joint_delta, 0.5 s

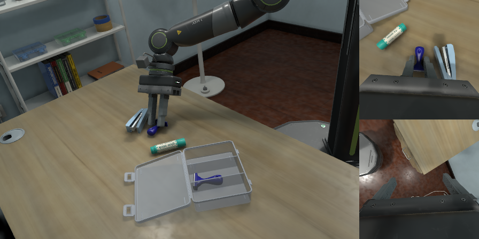R joints 43 -13 82 10 -109 90, 598 4 303, 13 33 -94, 91 33 25, 110. L joints 23 11 51 -25 -66 73, 550 426 23, 16 56 -81, 89 -43 -12, 21. Torso joints 852. Camera 355 1134 515, 15 -81 -56, -99 -9 -14

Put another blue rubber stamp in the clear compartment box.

L506503479502515505497
